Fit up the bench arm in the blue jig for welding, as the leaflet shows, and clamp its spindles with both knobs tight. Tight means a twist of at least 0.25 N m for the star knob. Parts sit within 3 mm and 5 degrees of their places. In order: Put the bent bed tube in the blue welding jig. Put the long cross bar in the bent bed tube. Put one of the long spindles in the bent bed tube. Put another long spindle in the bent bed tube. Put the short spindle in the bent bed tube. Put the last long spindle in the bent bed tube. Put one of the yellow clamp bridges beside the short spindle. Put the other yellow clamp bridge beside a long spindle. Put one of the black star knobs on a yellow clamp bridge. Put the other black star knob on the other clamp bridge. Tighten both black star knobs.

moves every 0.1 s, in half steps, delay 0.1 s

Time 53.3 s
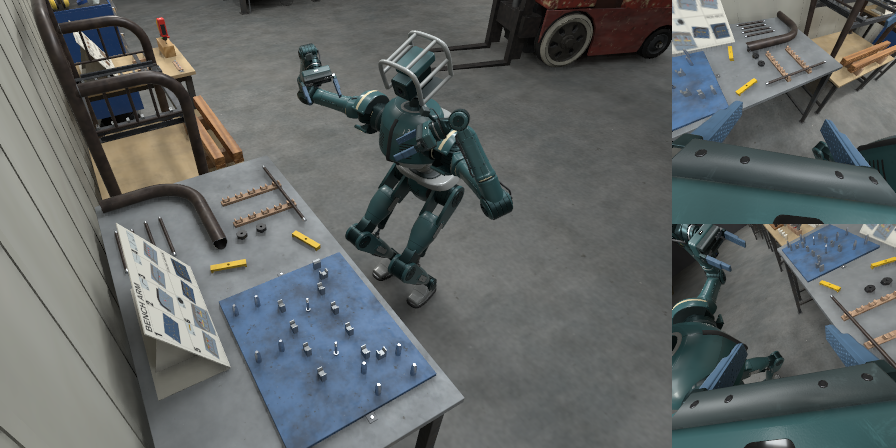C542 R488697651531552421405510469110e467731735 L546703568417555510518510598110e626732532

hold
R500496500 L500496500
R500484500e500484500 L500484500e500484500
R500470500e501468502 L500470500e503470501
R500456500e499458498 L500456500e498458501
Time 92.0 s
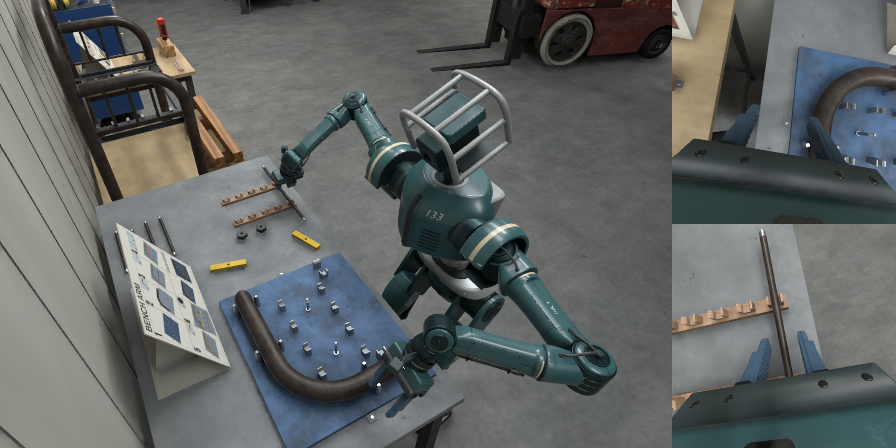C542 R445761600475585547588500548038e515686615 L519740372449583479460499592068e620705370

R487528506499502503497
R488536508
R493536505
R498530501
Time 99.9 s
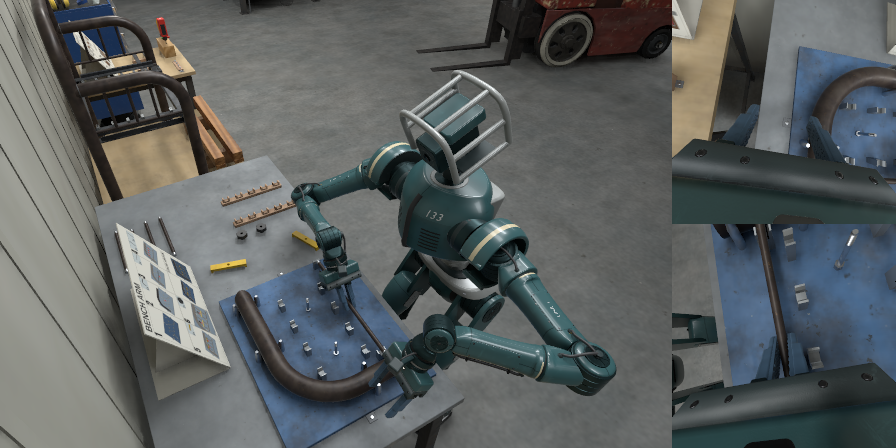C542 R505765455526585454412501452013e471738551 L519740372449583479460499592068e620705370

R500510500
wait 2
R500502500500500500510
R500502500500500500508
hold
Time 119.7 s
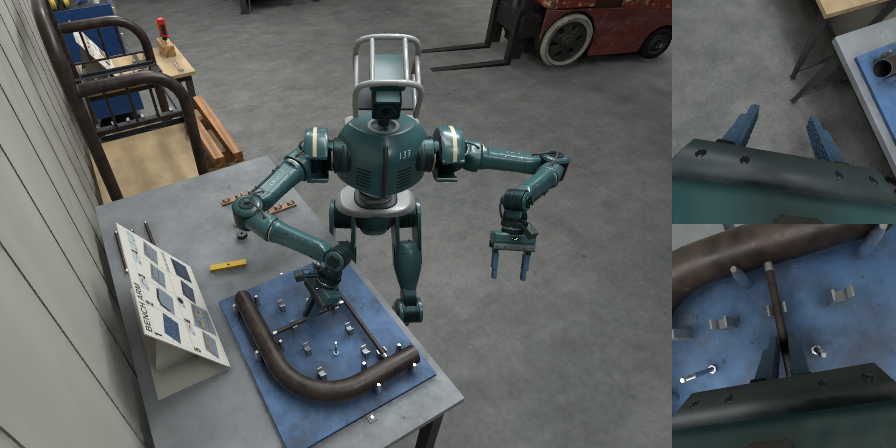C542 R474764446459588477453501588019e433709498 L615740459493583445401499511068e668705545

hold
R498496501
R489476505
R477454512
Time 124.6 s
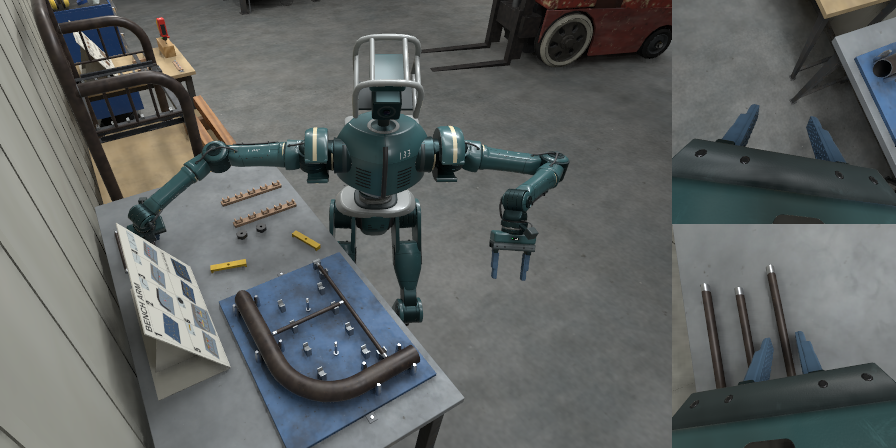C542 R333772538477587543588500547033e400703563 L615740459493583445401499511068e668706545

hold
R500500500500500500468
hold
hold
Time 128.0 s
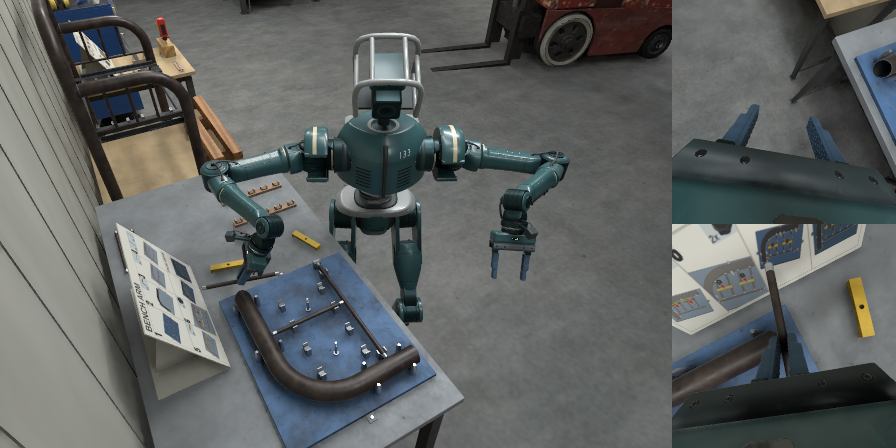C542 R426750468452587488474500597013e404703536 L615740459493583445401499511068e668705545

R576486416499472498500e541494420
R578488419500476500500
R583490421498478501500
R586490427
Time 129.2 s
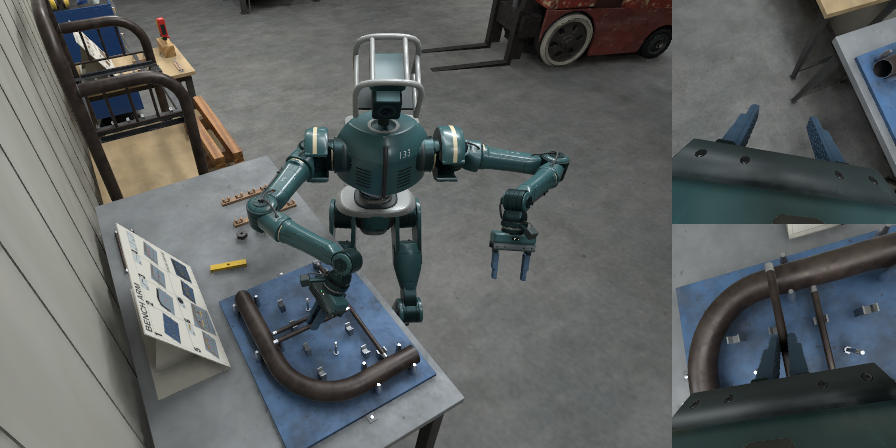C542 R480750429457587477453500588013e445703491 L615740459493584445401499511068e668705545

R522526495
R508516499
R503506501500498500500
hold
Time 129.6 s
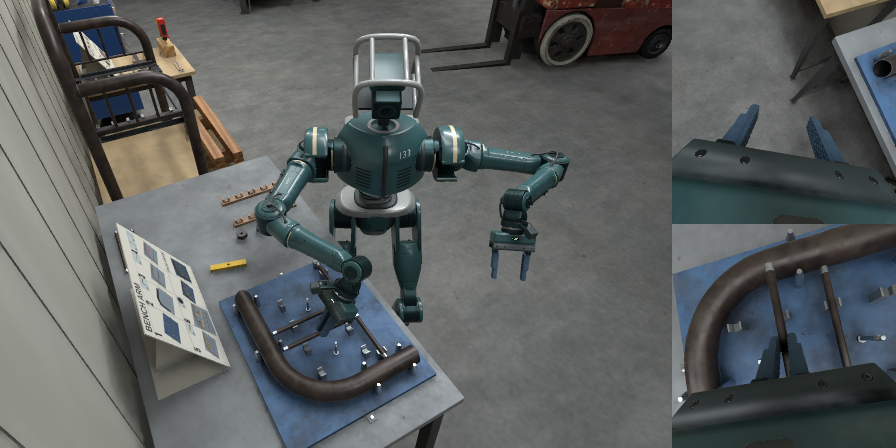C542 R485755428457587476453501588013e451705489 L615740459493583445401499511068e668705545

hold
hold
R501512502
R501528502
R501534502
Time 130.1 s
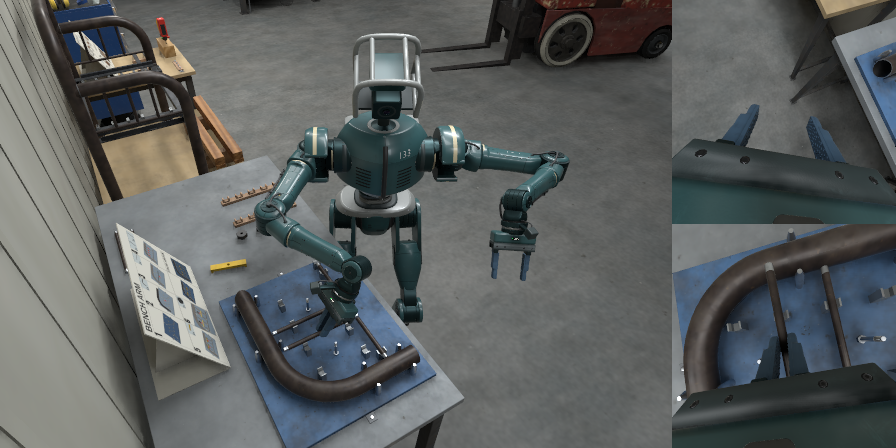C542 R485756428457587476453501588013e451706489 L615740459493583445401499511068e668705545

R503530501
R501526502
R501524502
R500514500
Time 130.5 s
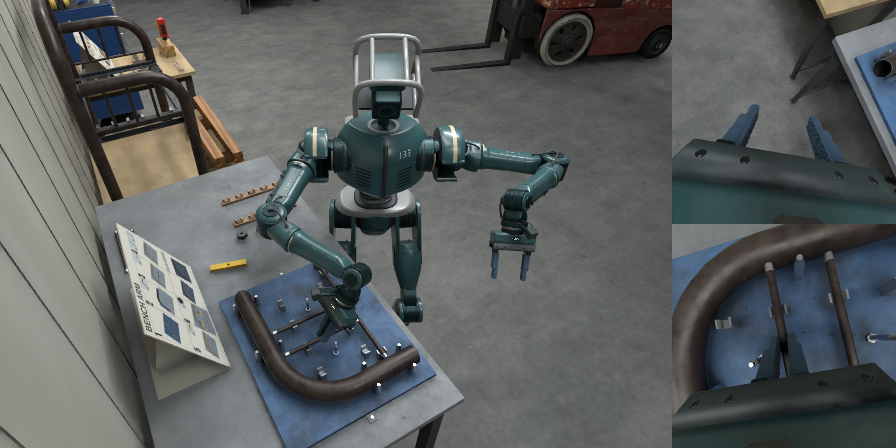C542 R485762428457587476453500588013e451709489 L615740459493583445401499511068e668705545

hold
hold
R498500501500498500513
hold
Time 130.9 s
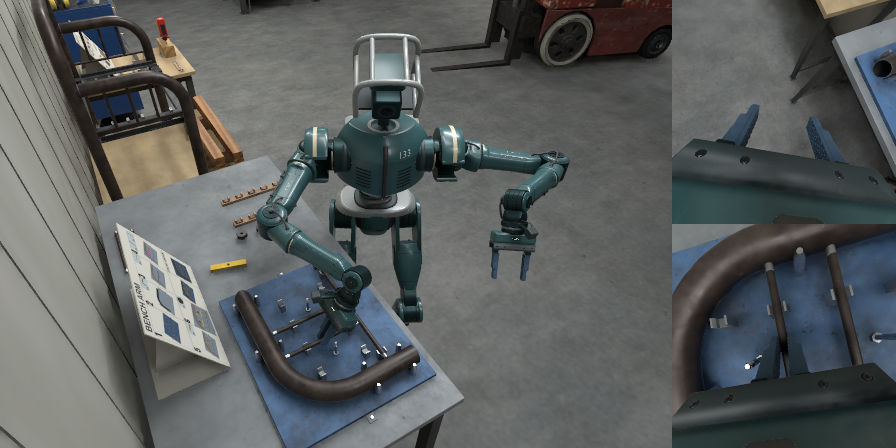C542 R485764428457587476453500588013e451710489 L615740459493583445401499511068e668705545

R500500500500500500500
hold
R500496500
R491476504
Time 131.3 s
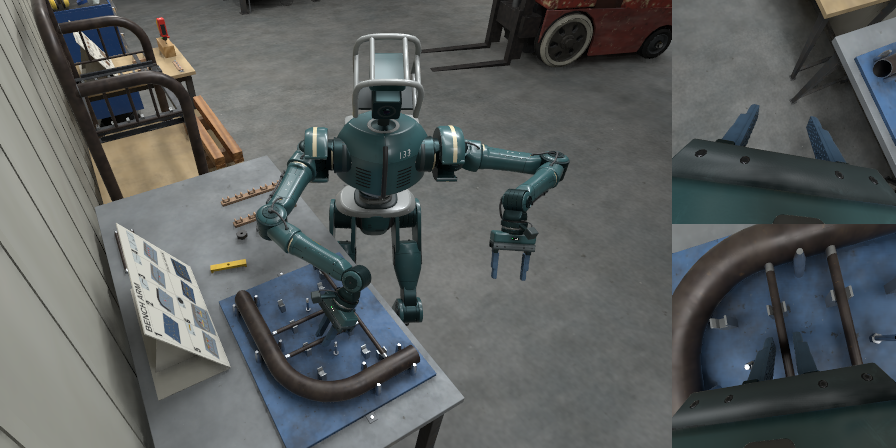C542 R485764428457587476452501588026e451710489 L615740459493583445401499511068e668705545

R478452510
R451444522
R423448534500500500504
R408460545
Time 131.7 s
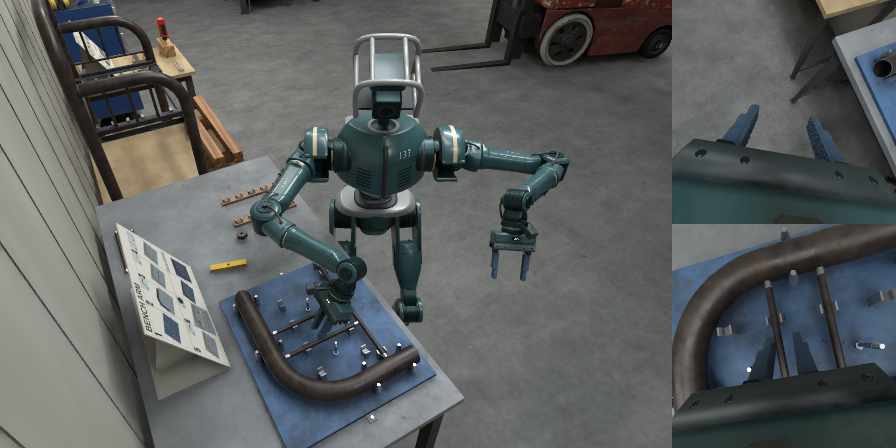C542 R480756430457587476452501588026e445706491 L615740459493583445401499511068e668705545

R405472551
R404484554
R402490556502502499500
R405496557502510499500
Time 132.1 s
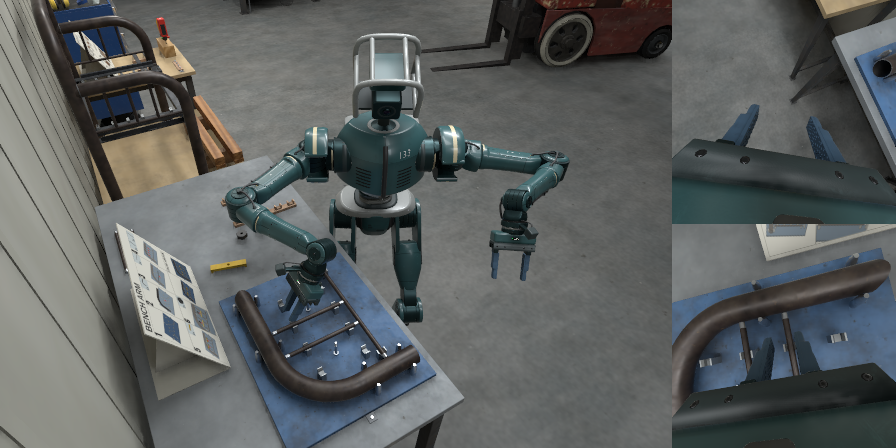C542 R460750440457587475452501588030e427703503 L615740459493583445401499511068e668705545

R407500561500520500500
R407502566500524500500e443494573
R406502568500526500500
R408502569502528499500
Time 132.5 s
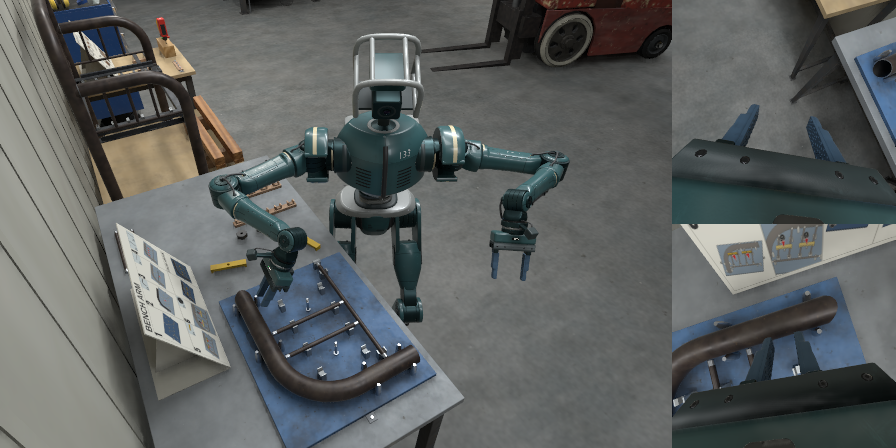C542 R440749453455587480462502592030e413703518 L615740459493583445401499511068e668705545

R411504570501528497500
R412504572499530498500
R412506574500532500500
R413506576500534500500
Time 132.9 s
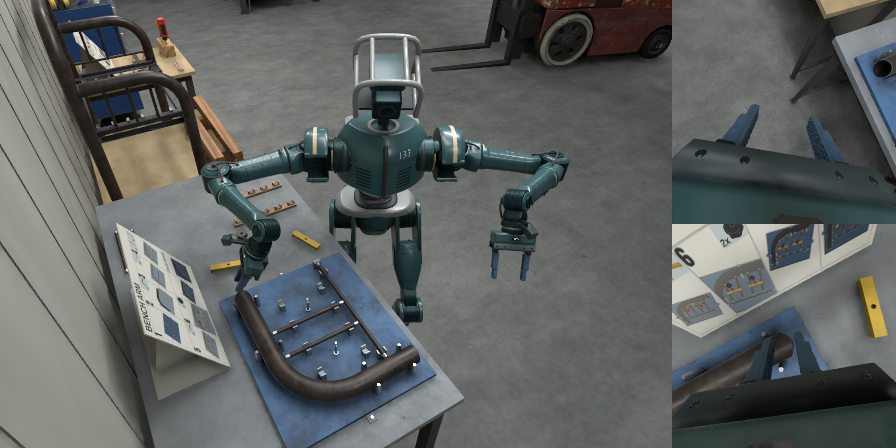C542 R421750468453588489481502598030e404703536 L615740459493583445401499511068e668705545

R416506577500536500500
R417506579499538498500
R418506580499538498500
R419504580498538501500
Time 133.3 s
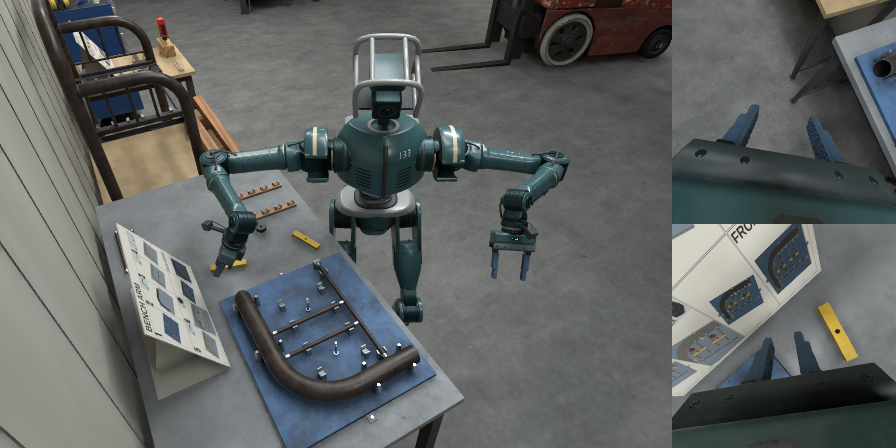C542 R403752484453588501507503600030e400703553 L615740459493583445401499511068e668705545

R421502579498538501500
R421502579500538500500
R419502580499538498500e503500562
R419502578497538499500e505502557
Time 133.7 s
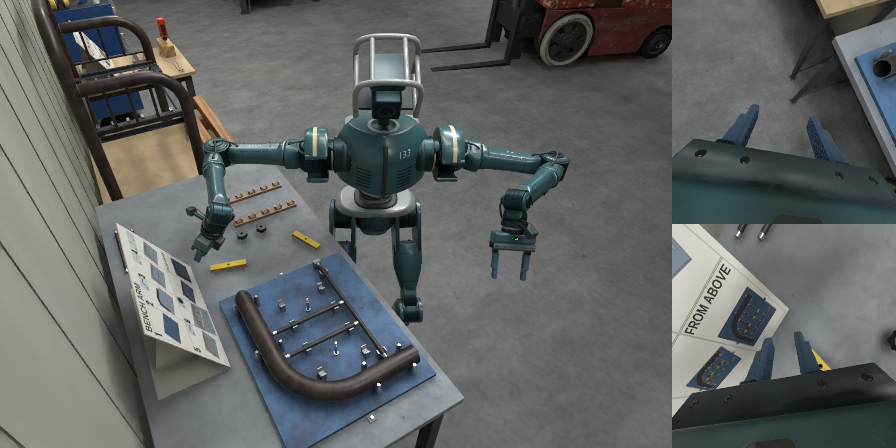C542 R386752501455588513534504594030e400702568 L615740459493583445401499511068e668705545

R418500576498538501500e505504546
R414500573500536500500
R410498568500536500500
R408498563498534501500
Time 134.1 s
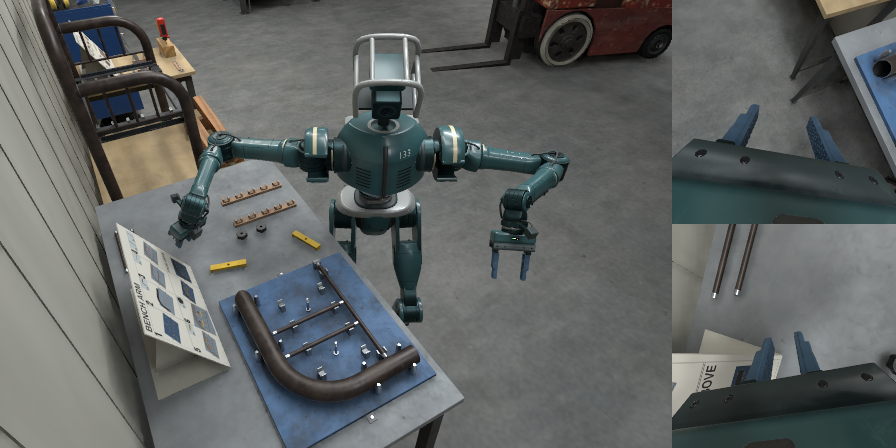C542 R369753517461589523558504581030e401702578 L615740459493583445401499511068e668705545

R404498556499530503500
R399502545499528503500
R397504535499528503500
R397510524499526503500
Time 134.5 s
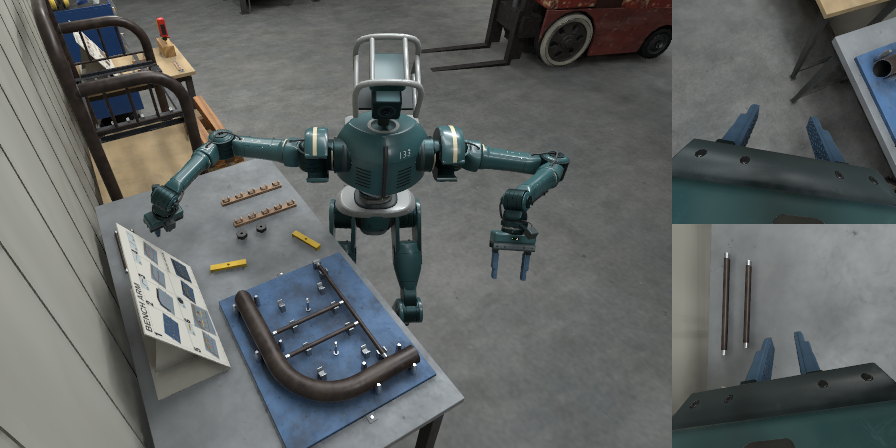C542 R349753529467589531576505565030e401701578 L615740459493583445401499511068e668705545

R399516514499522503500
R413524506501518502500
R430528500501514502500
R453530497499508503500
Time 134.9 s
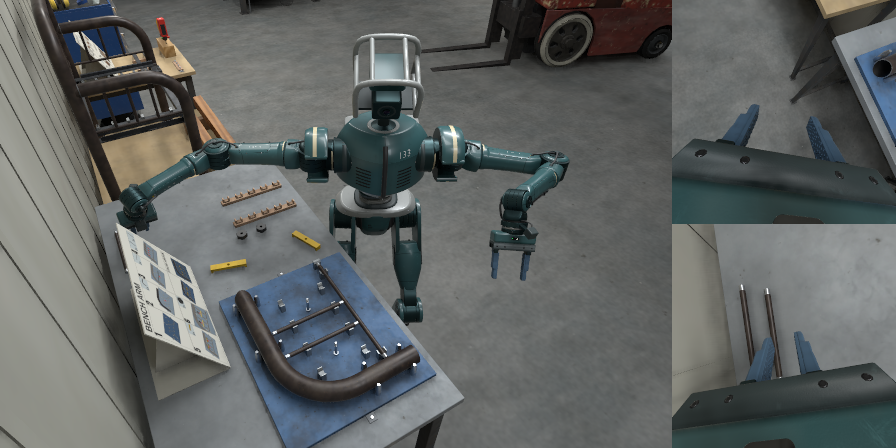C542 R329756533474590536586505551030e400702563 L615740459493583445401499511068e668705545

R473530494499504503500
R489520494
R496508495
R499502498
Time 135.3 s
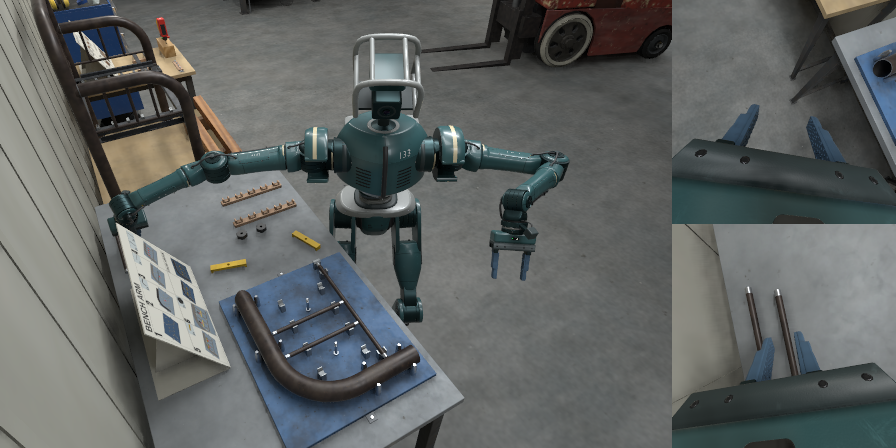C542 R322762532475590536588506547030e400705550 L615740459493583445401499511068e668705545

hold
hold
R500516500
R500532500500498500500
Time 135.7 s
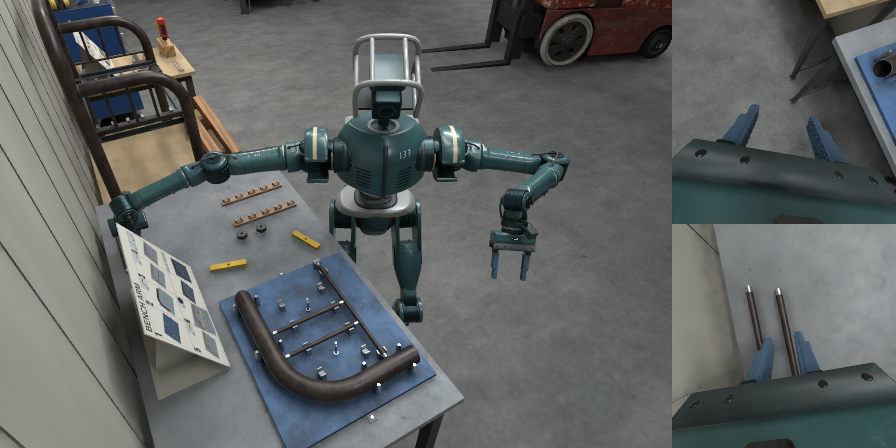C542 R322762532474589536588507547030e400705550 L615740459493583445401499511068e668705545

R502542499
R502538499
R500532500
R500524500
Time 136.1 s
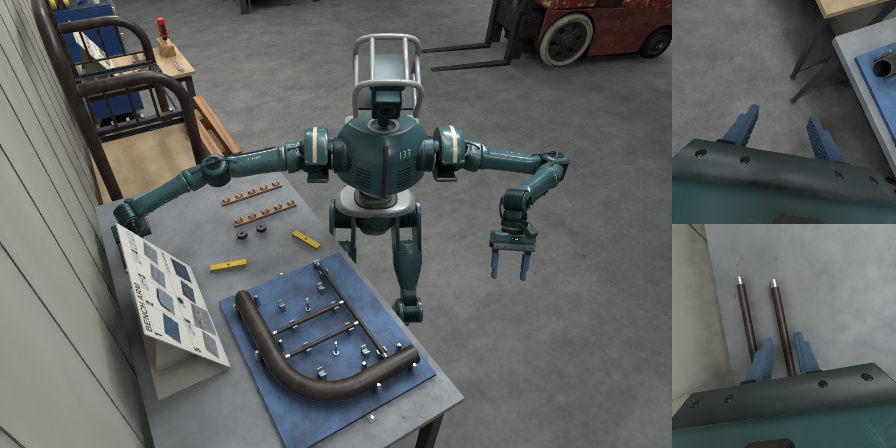C542 R322770532474589536588507548030e401707549 L615740459493583445401499511068e668705545

R500514500
R500504500
hold
R500502500499500498471
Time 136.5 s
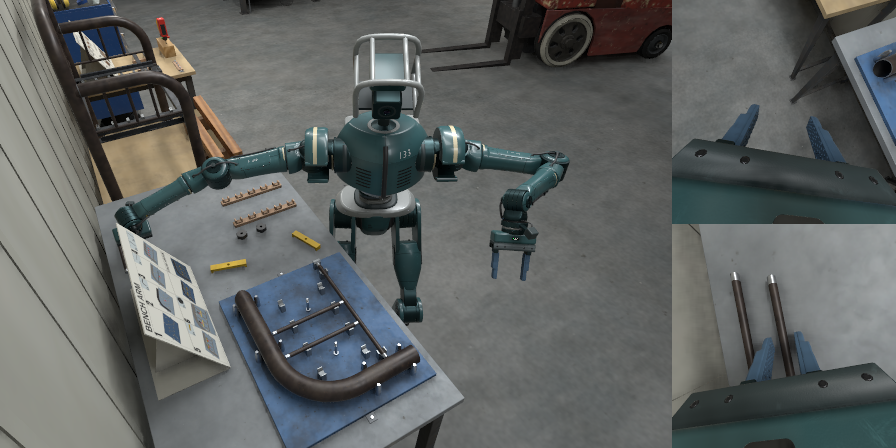C542 R322773532474589536588507548029e401708548 L615740459493583445401499511068e668705545

hold
R499502498500500500500
hold
hold
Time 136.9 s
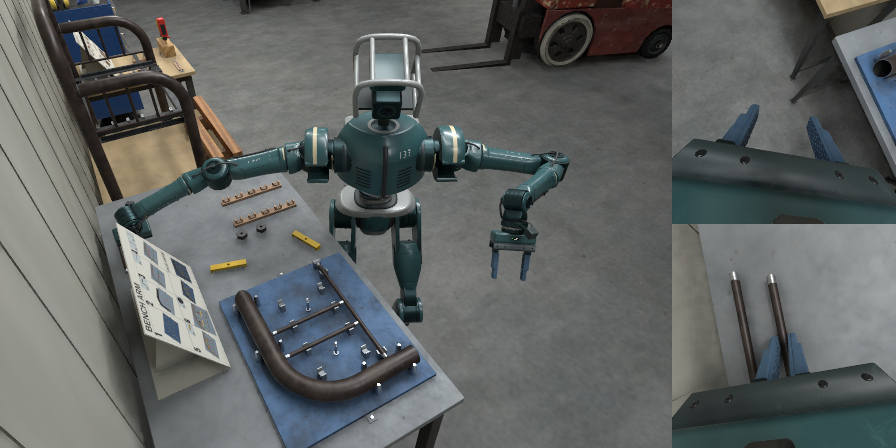C542 R322773532474590536588506547013e401709547 L615740459493583445401499511068e668705545

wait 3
R513478501
R529458500
R548454505500494500500
R564464502500488500500
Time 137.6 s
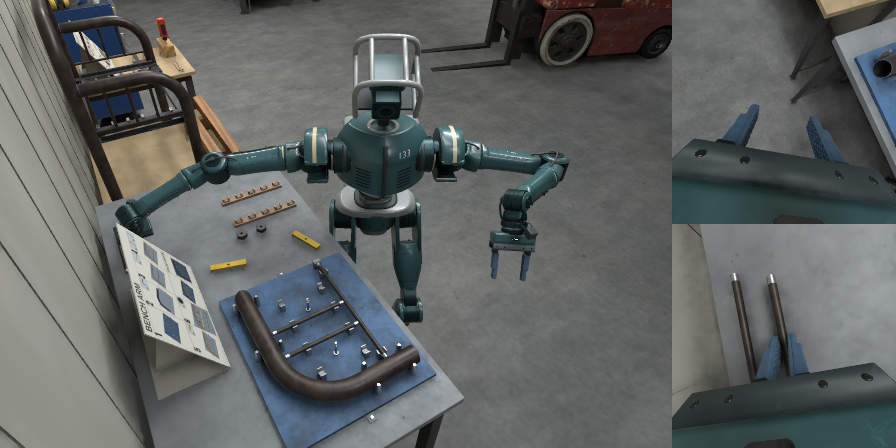C542 R324770532474589536588506548013e400705554 L615740458493584445401499511068e668705545

R578472498500484500500e505484594 Le498500501
R593476494499480498500e508490588
R605482486501476497500e512496576
R609486480501472497500e513492558
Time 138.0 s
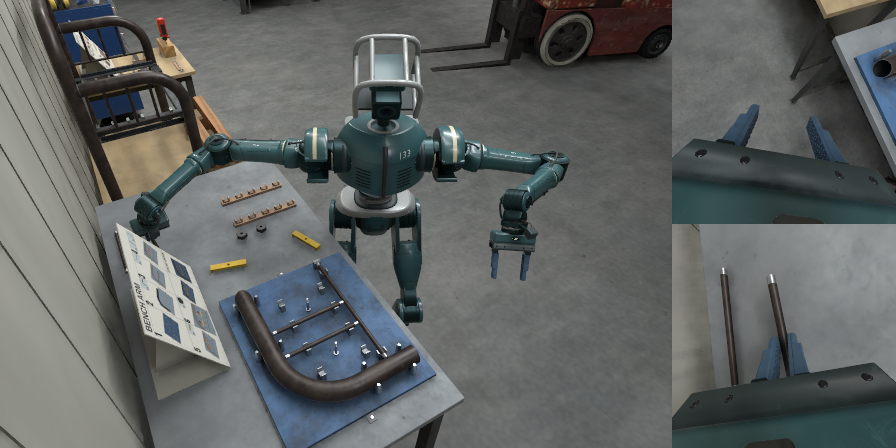C542 R340762532470589533582507558013e400701574 L615740459493583445401499511068e668705545

R610490471501470497500e511496543
R607490466501470497500e507496525
R606490457501468497500
R600490449503466497500
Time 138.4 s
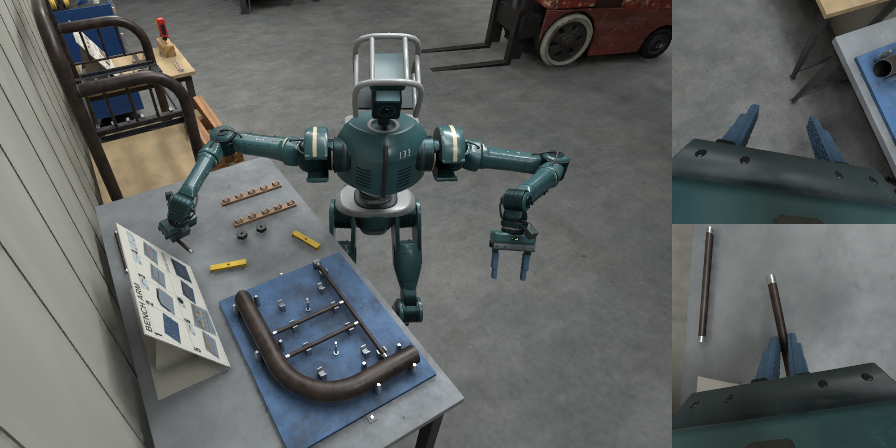C542 R360760527464589527570506572013e403700583 L615740459493583445401499511068e668705545

R597492442503462497500
R593490433502460499500
R588490428502460499500
R582488424502462499500
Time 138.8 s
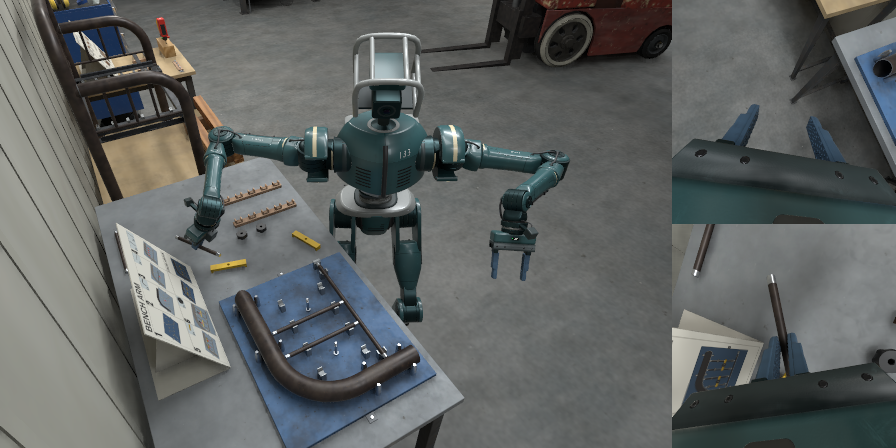C542 R381758516459589519549504587013e402700579 L615740459493583445401499511068e668705545

R577488422502462499500
R573486417502460499500
R571484414502460499500
R570484410502462499500
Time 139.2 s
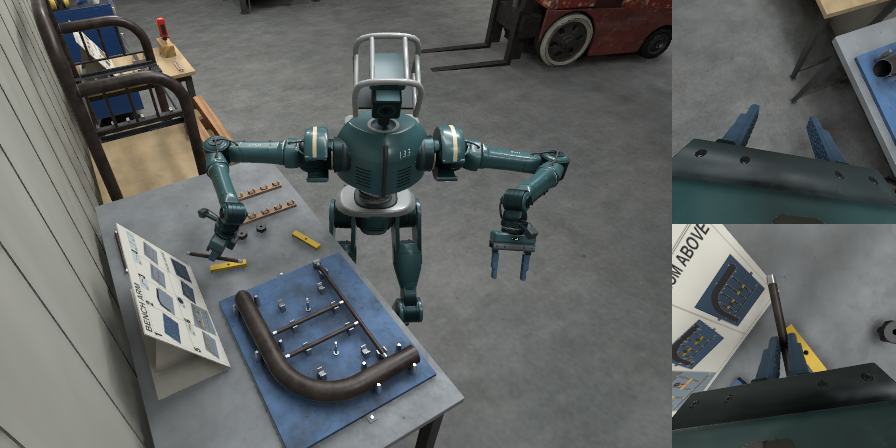C542 R400755498455589506519503598013e400701565 L615740459493583445401499511068e668705545

R569484408500462500500
R568484406500464500500
R568482406500466500500
R568482406500466500500
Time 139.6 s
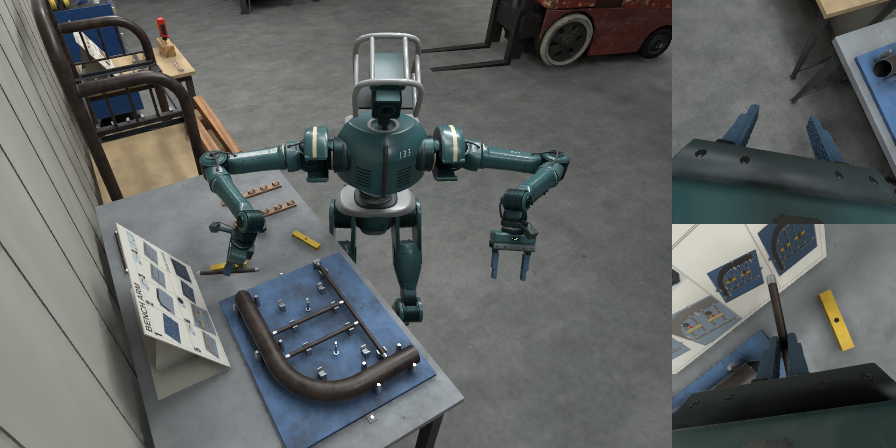C542 R412752482455589496495502600013e401703547 L615740459493583445401499511068e668705545

R568482406500468500500e530498410
R569484408500470500500e537494411
R570482410500472500500e541496416
R572484411500474500500e547496418
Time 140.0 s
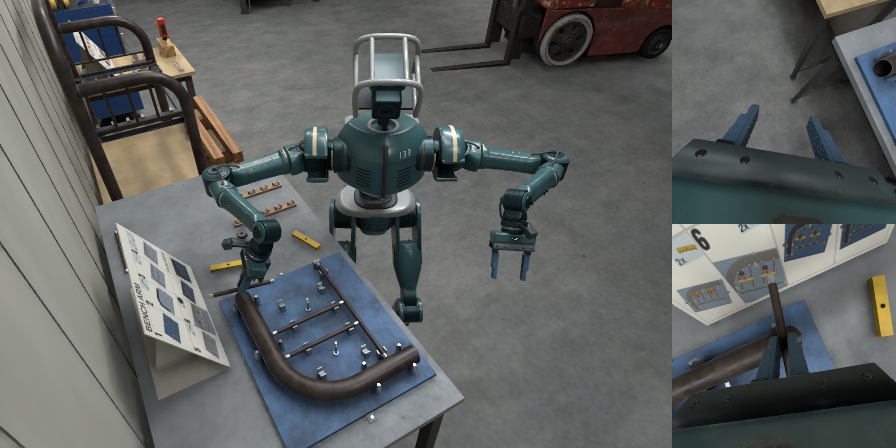C542 R428748459458589485469501595013e407704528 L615740459493583445401499511068e668705545

R575486412500476500500e554494419
R579488417498482501500
R581488422498490501500
R585490425
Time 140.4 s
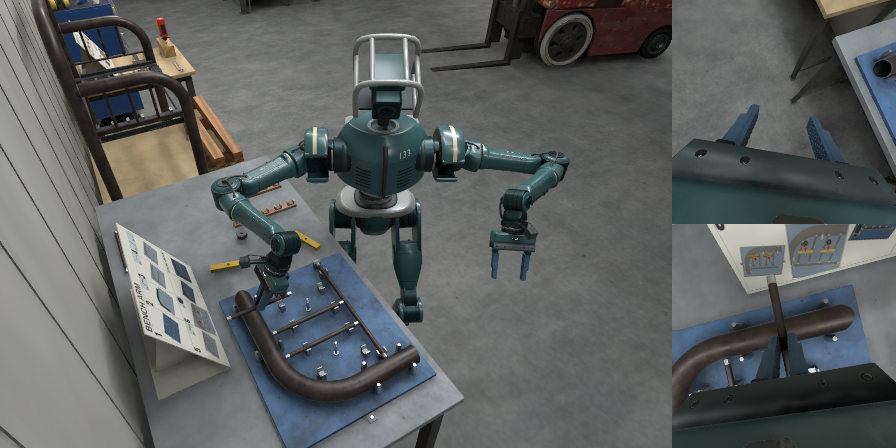C542 R444746441461590479454500589013e419703511 L615740459493583445401499511068e668705545

R588492428
R591496433
R595498438
R598504445
